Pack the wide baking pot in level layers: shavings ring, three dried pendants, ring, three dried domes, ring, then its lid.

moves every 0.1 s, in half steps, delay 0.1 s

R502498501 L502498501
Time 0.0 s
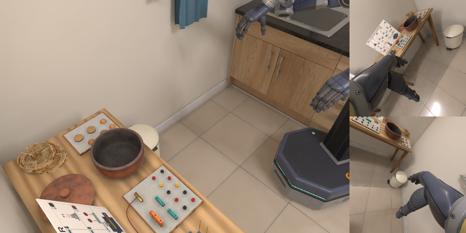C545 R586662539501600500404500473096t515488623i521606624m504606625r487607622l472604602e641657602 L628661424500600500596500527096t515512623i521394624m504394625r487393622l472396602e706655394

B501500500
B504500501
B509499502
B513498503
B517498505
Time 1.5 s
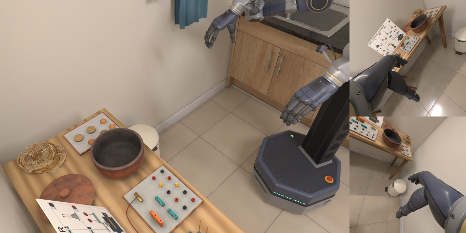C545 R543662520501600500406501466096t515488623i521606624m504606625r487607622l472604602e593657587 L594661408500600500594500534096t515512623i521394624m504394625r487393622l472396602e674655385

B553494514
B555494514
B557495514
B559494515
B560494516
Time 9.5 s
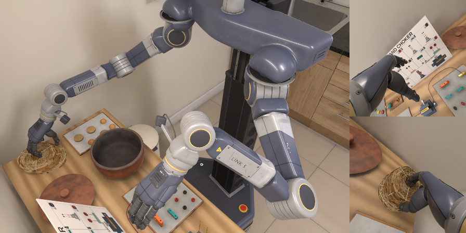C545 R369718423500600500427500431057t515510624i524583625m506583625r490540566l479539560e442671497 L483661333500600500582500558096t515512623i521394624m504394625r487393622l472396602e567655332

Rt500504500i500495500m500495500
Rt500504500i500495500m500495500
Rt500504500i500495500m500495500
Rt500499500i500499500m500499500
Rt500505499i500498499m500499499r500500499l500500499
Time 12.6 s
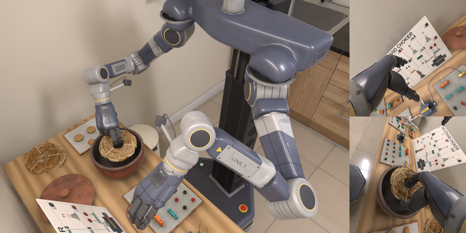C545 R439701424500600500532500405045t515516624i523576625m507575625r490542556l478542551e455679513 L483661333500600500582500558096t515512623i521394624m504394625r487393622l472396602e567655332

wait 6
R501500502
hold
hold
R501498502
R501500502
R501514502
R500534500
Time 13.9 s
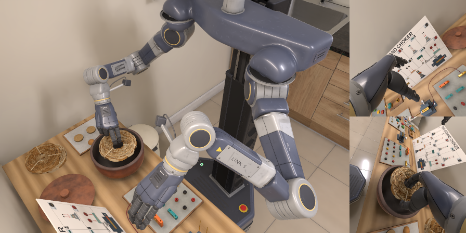C545 R439703424500600500531500405045t515516624i523576625m507575625r490542556l478542551e456680514 L484661333500600500582500558096t515512623i521394624m504394625r487393622l472396602e567655332

R500554500
R501568502
R502566501
R501558502e521512500
R501544502
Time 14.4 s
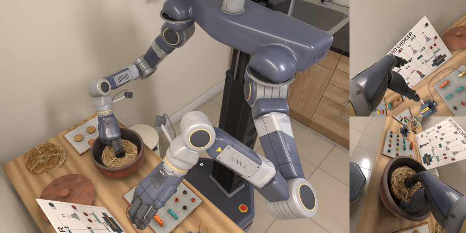C545 R439719424500600500531500405045t515516624i523576625m507575625r490542556l478542551e463686513 L484660333500600500582500558096t515512623i521394624m504394625r487393622l472396602e567655332

R501528502
R502514501
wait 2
Rt500510499i501496500m499495499r500501500
R501500502t500504500i500498500m499498500
Rt500499500i500501500m500501500r500499500
R501494502t500498500i500502500m500502500r500499500
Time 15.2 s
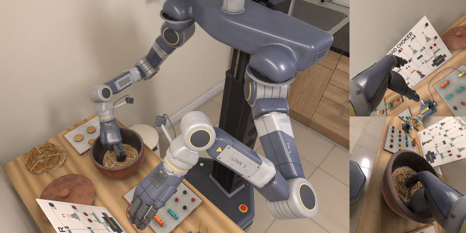C545 R439723424500600500531500405046t515515625i523576626m506576626r490543556l478542551e465687513 L484661333500600500582500558096t515512623i521394624m504394625r487393622l472396602e567655332

R501484502t500497500i500503500m500503500
R502470499t500497500i500504500m500504500
R502452499t500497500
R502436501t500499500m500503500r500499502l500499501
R502428501t500501500r500499506l501498505
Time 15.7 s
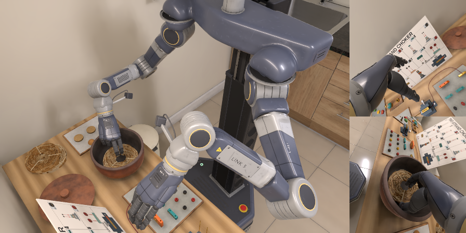C545 R439713424500600500531500405055t515511625i523581626m507581626r490542556l478542551e461684513 L484661333500600500582500558096t515512623i521394624m504394625r487393622l472396602e567655332

R502430501r500499505l500498504
R501446502l501498504
R502464501r500500502l501498503e475480501
R501482502r500500502l501499503e484486501
R501492502r500500502
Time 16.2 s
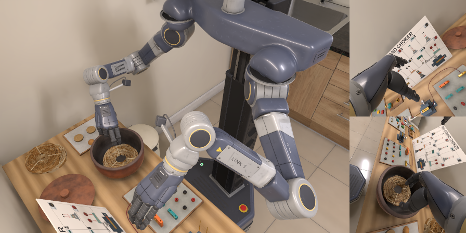C545 R439701424500600500531500405054t515512625i523581626m507582626r490541563l479538557e454679514 L484661333500600500582500558096t515512623i521394624m504394625r487393622l472396602e567655332

Rr500500502
Rr500500502l500500501
R502500501r500500502l500500501
hold
Rl500501501
Rt500497500i500504500m499495498
Rt500490501i497512501m498481489
Rt500482500i495518500m499468471
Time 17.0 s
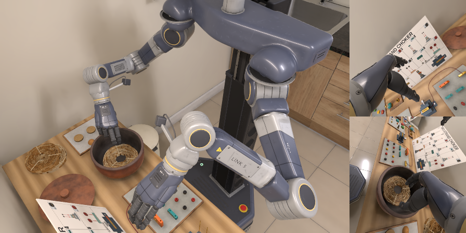C545 R439700424500600500531500405055t515511625i523584626m506578624r490541566l478539560e454679513 L484661333500600500582500558096t515512623i521394624m504394625r487393622l472396602e567655332

Rt500480499i494516499m500469458
Rt500486497i495512497m502484465
Rt500492498m501494479
Rm500499491
Rm500499496
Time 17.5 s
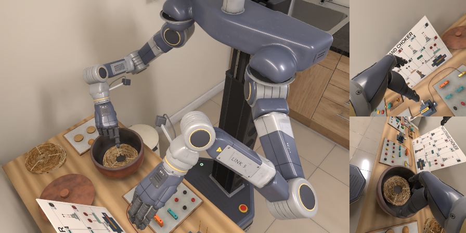C545 R439700424500600500531500405070t515488623i516602625m506544577r490541566l478539560e454679513 L484661333500600500582500558096t515512623i521394624m504394625r487393622l472396602e567655332

hold
hold
R482502510500502500500t500513502i499493501
R460506518500504500500t500517500i499489500
R437510527500506500500t500516498
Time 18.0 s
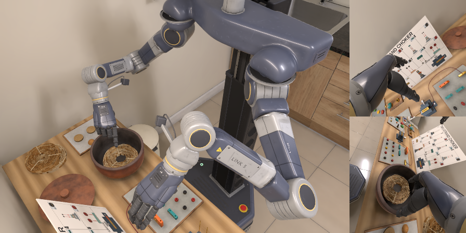C545 R434701426500600500530500405055t515498624i515594627m506543574r490541566l479539560e454678514 L484661333500600500582500558096t515512623i521394624m504394625r487393622l472396602e567655332

R419512535500510500500t500511492i500496498
R409518538500510500500t500512484i500492488
R409524538501510502500t501509487i501488484
R413534536501510502500t500504500i500495496m500500499l500500499e486484502
R417544535501510502500t500499500i500501497m501500500l501500500e485484498
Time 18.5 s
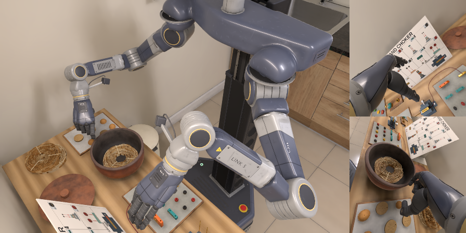C545 R411707436500600500521500402031t516515611i515580613m506543574r490541566l478539559e452675515 L483661333500600500582500558096t515512623i521394624m504394625r487393622l472396602e567655332

R420550534500508500500t499499499i500501499m501500500
R428548530500508500500t500503496i501496496m500500499r500500499l500500499
R446538522501506502500t500506497i501493498m500500497r500500497l500500497
R463526515501504502500t500499501i500501500m499500500r500500501l500500501
R482512510t500499501i499500500r500500501l500500501
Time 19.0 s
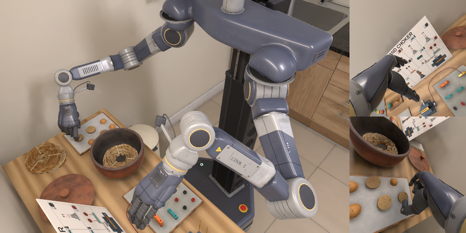C545 R393719443501600500515500401027t516518609i516576612m506543572r490540564l479539558e448673512 L483661333500600500582500558096t515512623i521394624m504394625r487393622l472396602e567655332

R495502504t500498498i500502496r500500502l500500502
Rt500499500i500500499
Rt500503499i501498499m500500498r500500498l500500498
Rt500499500i500501500m500500501r499500500l501500500
Rt500502499i500498499m500500499r500500499l500500499
R502502501t500504499i500496498m500500497r500500497l500500498
R504518499t500499500i500501500m500500501r500500501l500500501
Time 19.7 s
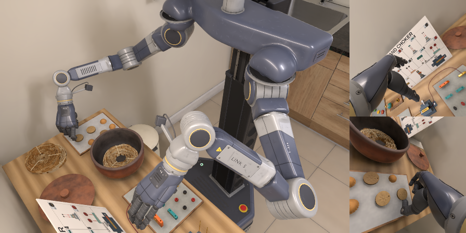C545 R392720443500600500515500401028t516517609i516577610m506543573r490540565l479539559e448673512 L483661333500600500582500558096t515512623i521394624m504394625r487393622l472396602e567655332

R503534497t500501499i500499499m501500500r500500501l501500500
R501540498t500497499i500503499m500500503r500500502l500500502
R502536501i500502498r500500501l500500501
R502522501
hold
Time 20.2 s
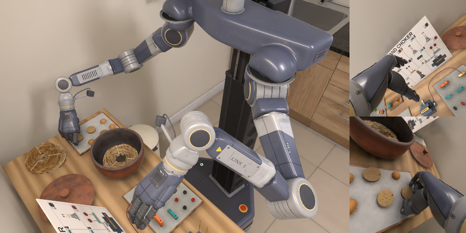C545 R392728443501600500515500401029t516516607i516578608m506543574r490540566l478539559e449675510 L483661333500600500582500558096t515512623i521394624m504394625r487393622l472396602e567655332

hold
hold
Rt501505499i500496500
Rt501506499i500495500
hold
Ri500495501
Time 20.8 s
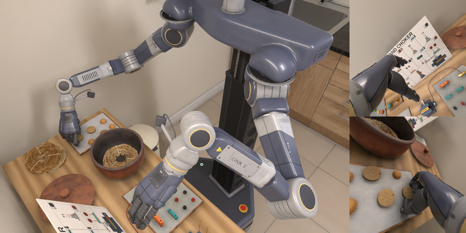C545 R392729442500600500515500401023t516521606i516575607m506543575r490540566l479539560e449675510 L483661333500600500582500558096t515512623i521394624m504394625r487393622l472396602e567655332

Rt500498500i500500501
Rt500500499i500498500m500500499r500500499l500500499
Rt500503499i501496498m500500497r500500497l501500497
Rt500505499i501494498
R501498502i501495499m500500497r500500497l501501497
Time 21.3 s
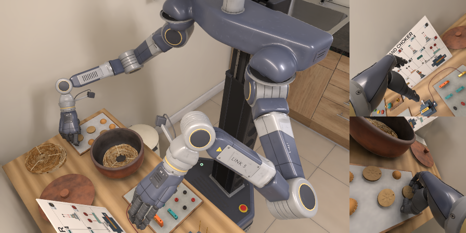C545 R392729443500600500515500401022t516521606i517572606m506543572r490540563l479539557e449675510 L483661333500600500582500558096t515512623i521394624m504394625r487393622l472396602e567655332

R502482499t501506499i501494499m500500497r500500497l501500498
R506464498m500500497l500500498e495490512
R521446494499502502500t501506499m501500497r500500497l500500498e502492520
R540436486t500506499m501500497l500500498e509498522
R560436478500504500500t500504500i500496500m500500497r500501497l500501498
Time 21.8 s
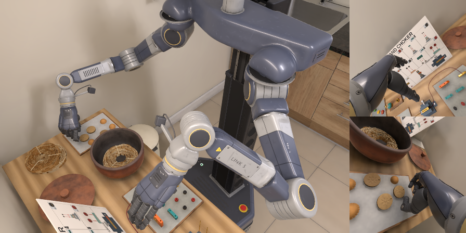C545 R397718441499600500514500401013t517527605i518567606m507544568r490540560l479540554e450674514 L483660333500600500582500558096t515512623i521394624m504394625r487393622l472396602e567655332

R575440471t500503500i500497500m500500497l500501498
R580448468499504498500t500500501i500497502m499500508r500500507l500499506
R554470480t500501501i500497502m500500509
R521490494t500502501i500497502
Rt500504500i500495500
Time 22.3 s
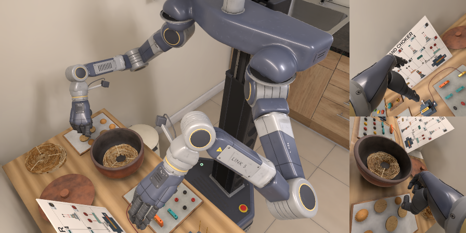C545 R411708435500600500511500401008t517529606i518562608m506543574r490540565l479539559e454677516 L484660333500600500582500558096t515512623i521394624m504394625r487393622l472396602e567655332

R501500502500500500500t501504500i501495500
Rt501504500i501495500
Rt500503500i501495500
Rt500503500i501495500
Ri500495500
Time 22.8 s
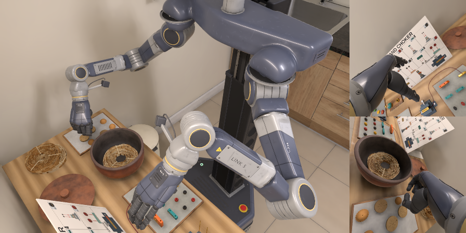C545 R411708435500600500511500401000t518535606i519555608m506544574r490540566l479539559e454677516 L484661333500600500582500558096t515512623i521394624m504394625r487393622l472396602e567655332

Rt500503500i500496500
R499502502500498500500t500496500i499509500
R486512510500494500500t499488500i498518499
R472524519500488500500t498480502i497522500
R456540528500480500500t498485502i498517500
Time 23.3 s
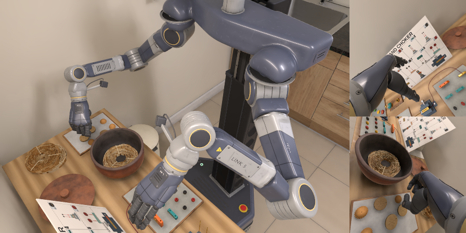C545 R408711437500600500516500401016t517525607i517569608m506544574r490540566l479539559e453676515 L484661333500600500582500558096t515512623i521394624m504394625r487393622l472396602e567655332

R449548532500476500500t498490501
R456540528500480500500t499496499
R470526519500486500500t499498499
R486512510t501499499
R497504503501498502500
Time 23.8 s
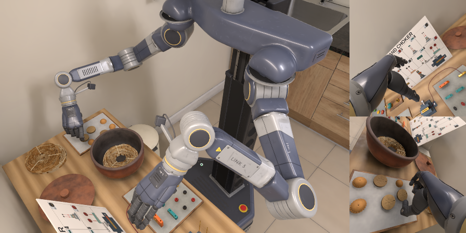C545 R398720443501600500531500405030t515516607i516578608m506544574r490540566l479539559e448673512 L483661333500600500582500558096t515512623i521394624m504394625r487393622l472396602e567655332

hold
hold
R502502501
R502516501
R502532501
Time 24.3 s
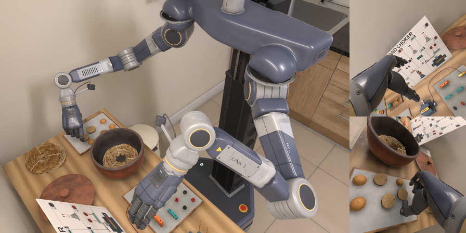C545 R398722443500600500531500405030t516515607i516578608m506544574r490540566l479539559e448674511 L483661333500600500582500558096t515512623i521394624m504394625r487393622l472396602e567655332

R502538499
R502536499
R502520501
hold
R502504501t499500500i499501500
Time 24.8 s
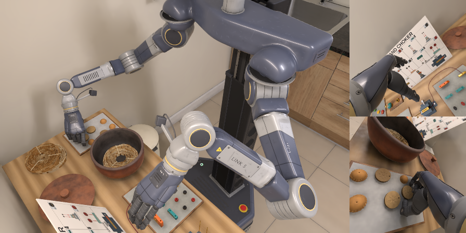C545 R398728443500600500531500405030t516516607i516578607m506544575r490540566l479539559e449676510 L484660333500600500582500558096t515512623i521394624m504394625r487393622l472396602e567655332

hold
Rt500503499i500496500
Rt501505499
Ri501495500
Rt501504500i501495501
Rt500503500
Rt500501501i500500501
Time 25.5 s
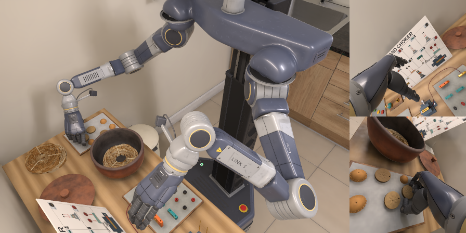C545 R398729442500600500531500405022t517521606i517573607m506544575r490540566l479539559e449676510 L484661333500600500582500558096t515512623i521394624m504394625r487393622l472396602e567655332

Rt499500500i500499500m500500499
Rt500502499i500496499m500500497r500500498l500501498
R501500502t500504498i500494498r500500497l501500497
R502482501m500500497l501501497e493490506
R506460500t501506499i501494499m500500497r500500497l501501498e493486512
R523436493500504500500i501494499m500500497r500500497l500500498e501492518
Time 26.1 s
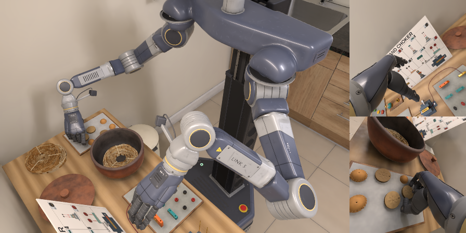C545 R398726442500600500531500405021t516521606i517572607m506544571r490540563l479540556e449674511 L483661333500600500582500558096t515512623i521394624m504394625r487393622l472396602e567655332

R543422483500508500500m500500497l500500498e510500520
R563422473500512500500m500500497r500500497l500500498e516506520
R578430466499512498500e519510515
R587448462499512498500m500500497r500501497l500501498e523518508
R594470459500512500500e528524502
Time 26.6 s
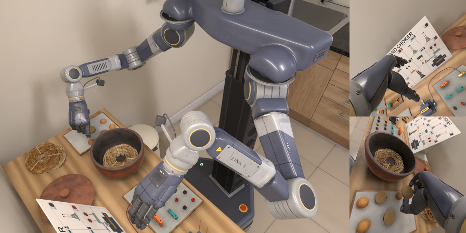C545 R413707436500600500523500403021t517521606i517571607m506544566r491540559l479540553e454677516 L484660333500600500582500558096t515512623i521394624m504394625r487393622l472396602e567655332

R599486456500512500500e530530497
R601496455499512498500m500501498r499501499l500501499e530532489
R599502456499510498500e531532485
R594504457498508501500e530528481
R576504467498506501500i501494498r500501499l500500499e522522483
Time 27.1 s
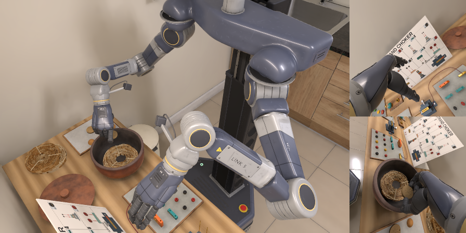C545 R440705423500600500512500401021t517522606i517571607m506545563r490542557l478542552e462685513 L484660333500600500582500558096t515512623i521394624m504394625r487393622l472396602e567655332

R552504478499506498500
R526502490
R510500497
hold
hold
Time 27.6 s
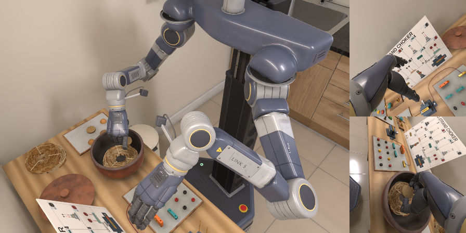C545 R449706419500600500509500400021t517521606i517571607m506545563r490542556l478542551e464687511 L483661333500600500582500558096t515512623i521394624m504394625r487393622l472396602e567655332

R501514502
R502532501
R502550501
R501560502
R501558502
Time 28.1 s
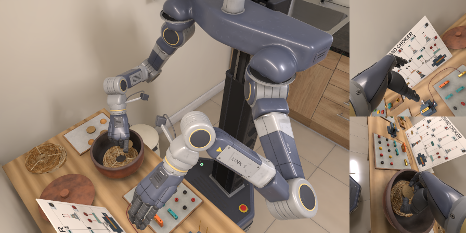C545 R449714419501600500509500400021t517521606i517571607m506545563r490542556l478542551e471691512 L484661333500600500582500558096t515512623i521394624m504394625r487393622l472396602e567655332

R501548502
R501534502
R501524502
R502512501501500502500
hold
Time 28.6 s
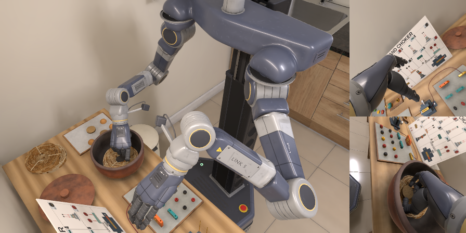C545 R449725419500600500509500400021t517521606i517571607m506545563r490542556l478542551e476693512 L484661333500600500582500558096t515512623i521394624m504394625r487393622l472396602e567655332

hold
R501500502t500505499i500495499
Rt500502500i500498500
R501498502t500499500i500501500
R501492502t500498500i500502500
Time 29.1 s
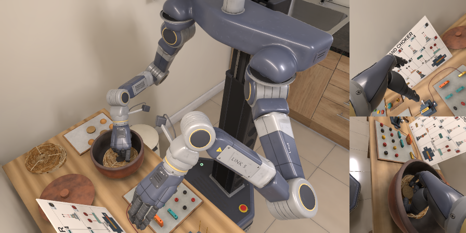C545 R449725419500600500509500400022t517521607i517572608m506545563r490542556l478542551e476693512 L484661333500600500582500558096t515512623i521394624m504394625r487393622l472396602e567655332

R502478501t500496500i500503500
R499462502t499496500i500504499
R482442503500502500500i499504500m500499505r500500503l500499504e456480501
R464430506500506500500t499498500m500498507r500499504l500499503e442470501
R444438523500510500500m500498507r500498507l501498506
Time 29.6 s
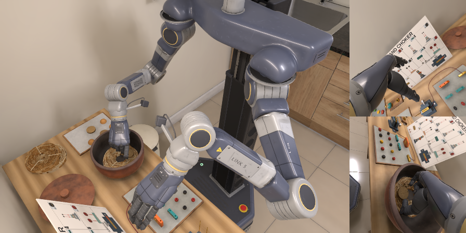C545 R446715419500600500507500400029t516516607i516577607m506544566r490542558l478541553e468689512 L484660333500600500582500558096t515512623i521394624m504394625r487393622l472396602e567655332

R428452540500512500500m500500506r500499504l501499503
R423468556500514500500r500500504l500500503
R423484565500514500500m500501503r500500502l500500502
R424496568500514500500r500499503
R424508568500514500500r500500502e504488528
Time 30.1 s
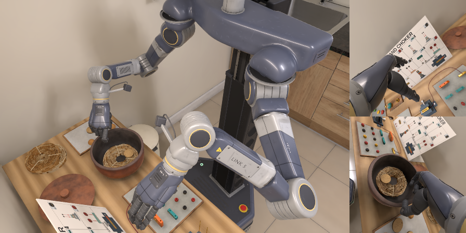C545 R427705432500600500495500400030t516516607i516578608m506543574r490541564l478540558e464684518 L484661333500600500582500558096t515512623i521394624m504394625r487393622l472396602e567655332

R428524567500514500500r500500501l501500501e507492525
R433538564500512500500r500500501
R439548560500512500500
R446550556501510502500
R458540542501508502500
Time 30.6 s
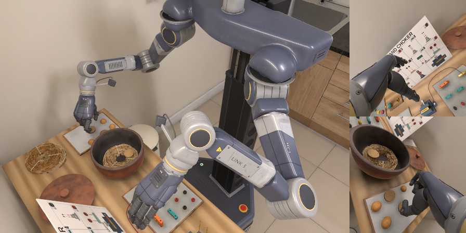C545 R408715449501600500483500401030t516516607i516578608m506544574r490540566l479540559e468684522 L483661333500600500582500558096t515512623i521394624m504394625r487393622l472396602e567655332

R473528527500506500500
R488514514
R497504505
hold
hold
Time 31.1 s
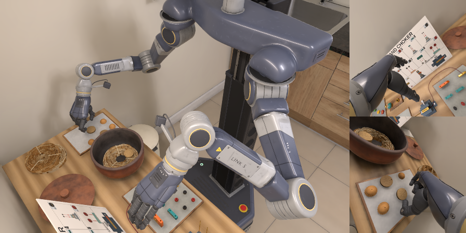C545 R403720455500600500480500402030t516516607i516578608m506544574r490540566l479540559e468684522 L483661333500600500582500558096t515512623i521394624m504394625r487393622l472396602e567655332

hold
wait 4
R504516501i500501500
R506534500
R506540498e511508495
R502536499e508504498
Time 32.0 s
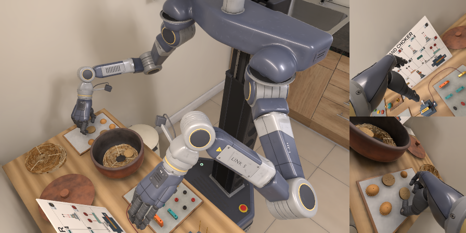C545 R403726454501600500480500402030t516516607i516579608m506544574r490540566l479540559e470686521 L483660333500600500582500558096t515512623i521394624m504394625r487393622l472396602e567655332

R501522502
hold
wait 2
Rt501505499i501495500
hold
Rt501505500
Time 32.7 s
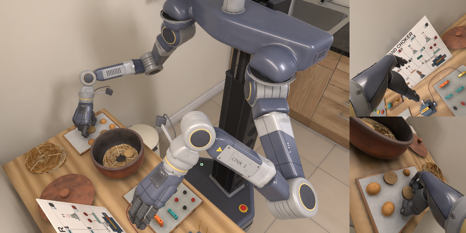C545 R403729454500600500480500402027t516518606i516577607m506544574r490540566l479540559e470686521 L484661333500600500582500558096t515512623i521394624m504394625r487393622l472396602e567655332

Rt500503500i500495500
Ri500496501
Rt500498500i500500501
Rt500500499i500499500m500500499r500500499
Rt500503499i500497499m500500497r500500497l500500498
Rt500506499i500495499
Rm500500497r500500497l501500497
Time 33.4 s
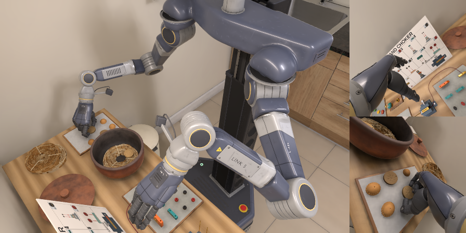C545 R403729454500600499480499402022t516521606i517573607m506544572r490540565l479540558e470686521 L483661333500600500582500558096t515512623i521394624m504394625r487393622l472396602e567655332

R502490501t501506499i501494499m500500497r500500497
R502474501m500500497r500500497l501500498
R508452493501508502500t501506499i501494499m500500497r500500497l500500498
R522436475501518502500m500500497r500500497l500500498
R536434460500528500500m500500497l500500498
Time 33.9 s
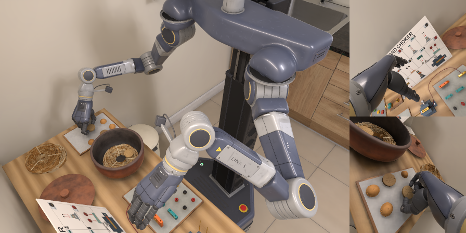C545 R404722453500600500476500403021t517522606i517572607m507544568r490540560l479540554e471686521 L483661333500600500582500558096t515512623i521394624m504394625r487393622l472396602e567655332

R544440451499534498500m500500497r500501497l500501498
R547448446500536500500
R548454444500536500500m500501498l500501499e499512477
R549464441500538500500e494512473
R553476440500538500500r499501499l500501499e493514462
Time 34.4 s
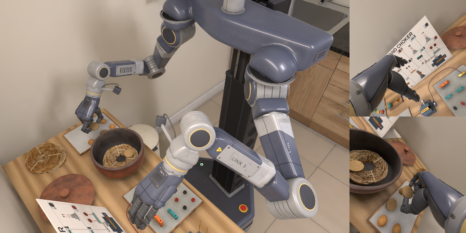C545 R416707439500600500446500416021t517522607i517572608m507544564r490541557l479541552e472689515 L484661333500600500582500558096t515512623i521394624m504394625r487393622l472396602e567655332

R556484437498538499500e495516454
R558492435498536499500e493514448
R560498434500536500500r500502499e487510443
R560502434500538500500e479506437
R560504434498538501500e471500431
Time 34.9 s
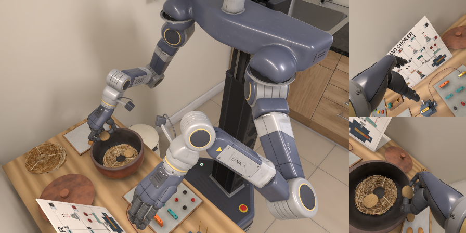C545 R431705421500600500420500439021t517522607i517572608m507545563r490543556l478542551e469693501 L484660333500600500582500558096t515512623i521394624m504394625r487393622l472396602e567655332

R558504435500536500500
R550502445500532500500
R540502459498524501500
R524502476498514501500
R512500490
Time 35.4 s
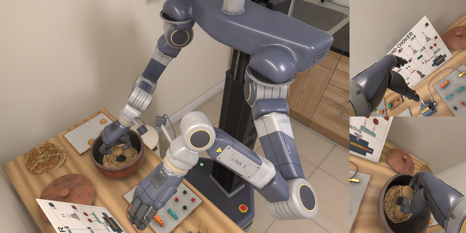C545 R444706406500600500407500464021t517522607i517572608m507545563r490543556l478542551e463691484 L484661333500600500582500558096t515512623i521394624m504394625r487393622l472396602e567655332

hold
hold
hold
hold
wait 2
R501500504500502500500
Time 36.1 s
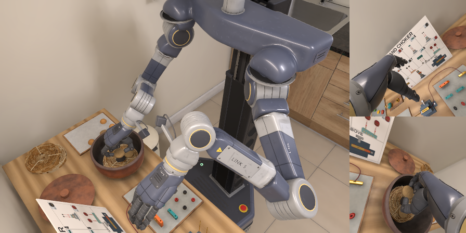C545 R445706405500600500406500465021t517522607i517572608m507545563r490543556l478542551e463691484 L484661333500600500582500558096t515512623i521394624m504394625r487393622l472396602e567655332

hold
hold
hold
R499514502
R499532502
R499550502e523512520
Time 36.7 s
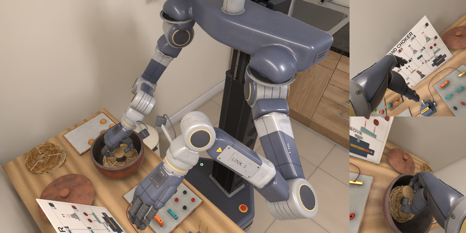C545 R445708405500600500406500466021t517522607i517572608m507545563r490543556l478542551e465693485 L484661333500600500582500558096t515512623i521394624m504394625r487393622l472396602e567655332

R501560502e528512523
R501556502
R502546501
R501534502
R501524502
